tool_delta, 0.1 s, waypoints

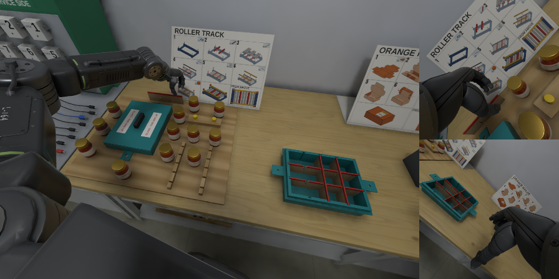R 507 343 41, 0 100 0, 14 0 99, 81, tips 13 -10 103, 18 89 104, 3 90 105, -11 90 102, -24 88 86. L -126 462 612, 4 100 7, -39 8 -92, 34, tips 13 -16 104, 20 -62 105, 5 -63 105, -8 -34 55, -18 -33 50. Base. Head 23 52. Camera 586, 0 79 61, 100 0 0

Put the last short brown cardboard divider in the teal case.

R500499500500500500500 L431481510499498486499t500500500i500500500m500501500r500500499l501500500 B500501500 E501500
